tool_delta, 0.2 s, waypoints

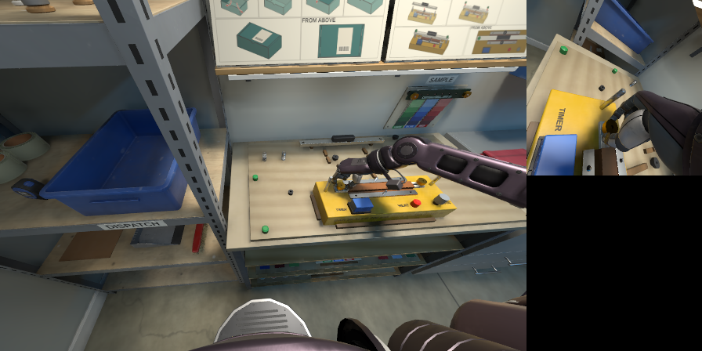R 247 437 342, 1 100 0, -86 0 51, 9, tips 12 25 105, 14 56 105, 5 37 58, -8 34 52, -18 35 47. Base. Camera 542, 0 75 66, 100 0 0

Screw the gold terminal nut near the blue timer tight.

R500500500500500500502t503497500i498503500m500500499r500500500l500500500 B500500500
